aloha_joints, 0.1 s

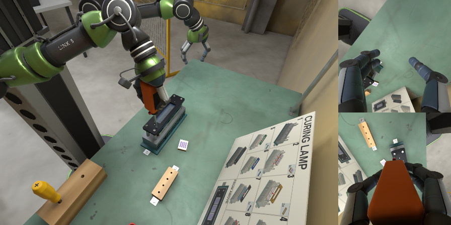R joints -26 -9 121 -32 -88 -128, 423 -115 256, 1 3 -100, -85 52 1, 36, tips 0 -26 144, 12 27 146, -12 27 146. L joints 3 -2 103 -13 -65 -159, 512 263 191, -2 -1 -100, 93 37 -2, 63, tips 0 40 145, 12 -39 146, -12 -39 146. Torso joints 839. Base. Camera 543 -471 622, -13 66 -74, 98 20 1
[0.045, -0.030, 1.800, -0.233, -1.131, -2.774, 0.50, 0.000, 0.040, 0.145, 0.012, -0.039, 0.146, -0.012, -0.039, 0.146, -0.455, -0.156, 2.117, -0.556, -1.528, -2.226, 0.29, 0.000, -0.026, 0.144, 0.012, 0.027, 0.146, -0.012, 0.027, 0.146, 0.839, 0.000, 0.000, 0.000]

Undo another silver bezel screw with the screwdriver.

[0.045, -0.030, 1.800, -0.234, -1.131, -2.774, 0.50, 0.000, 0.041, 0.145, 0.012, -0.040, 0.146, -0.012, -0.040, 0.146, -0.457, -0.160, 2.104, -0.557, -1.514, -2.215, 0.17, 0.000, -0.004, 0.136, 0.012, 0.009, 0.141, -0.012, 0.009, 0.141, 0.839, 0.000, 0.000, 0.000]
